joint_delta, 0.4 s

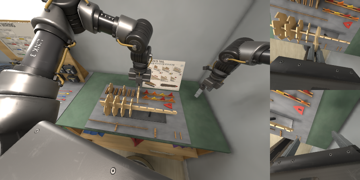R joints 110 18 -128 70 -66 29 -84, 639 -260 285, 0 0 -100, 71 -70 0, 110. L joints 120 18 -113 110 -68 22 13, 481 131 343, 0 1 -100, 20 -98 -1, 6. Torso joints 884. Base. Camera 123 26 729, 64 23 -74, 34 -94 0

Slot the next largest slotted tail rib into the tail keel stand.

R501503501505500498502500 L439487490512521429525494 B500500500
